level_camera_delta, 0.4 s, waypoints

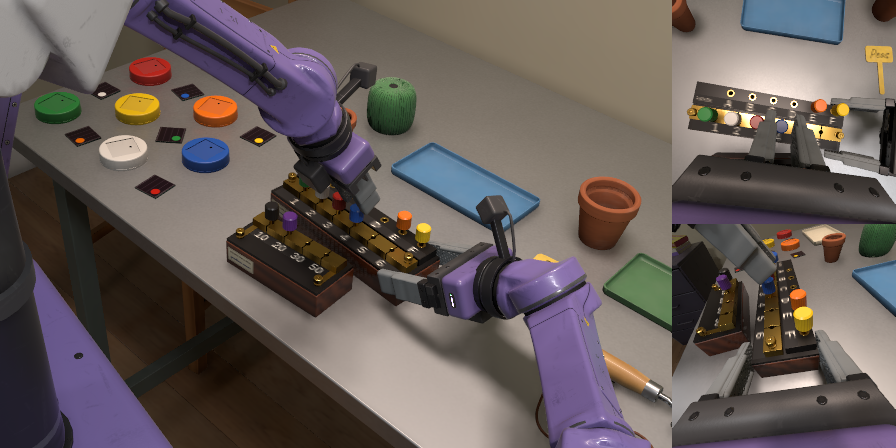R 131 695 803, -62 41 67, 73 0 68, 75. L 62 633 863, 37 86 34, 68 0 -73, 22. Camera 732, 3 62 78, 100 -5 0

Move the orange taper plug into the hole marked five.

R500506501499500499490 L552494492500500500500
